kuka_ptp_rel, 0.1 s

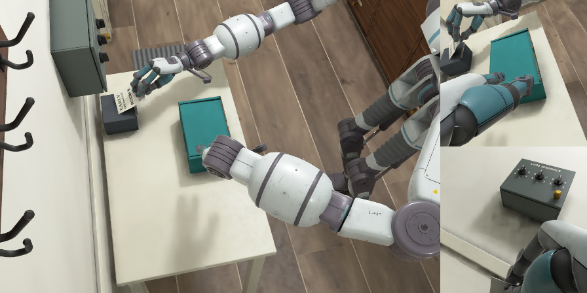R joints 51 22 -41 76 20 9 16, 904 -21 136, 74 47 -47, 40 25 88, 0, tips 22 48 153, 30 64 154, 6 67 154. L joints 78 63 -65 99 92 -73 -31, 645 343 171, -19 19 -96, -42 87 26, 57, tips 88 -108 106, 46 -178 119, 8 -194 121. Torso joints 509. Base. Camera 713 953 1331, -4 -53 -85, -100 6 1

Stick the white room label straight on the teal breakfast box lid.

R: PTP_REL {A1 -3.20, A2 -1.39, A3 3.00, A4 3.58, A5 -0.88, A6 -1.72, A7 -1.96}
L: PTP_REL {A1 0.00, A2 0.07, A3 0.02, A4 0.09, A5 0.01, A6 0.02, A7 0.02}
L: GRIP(57.6)
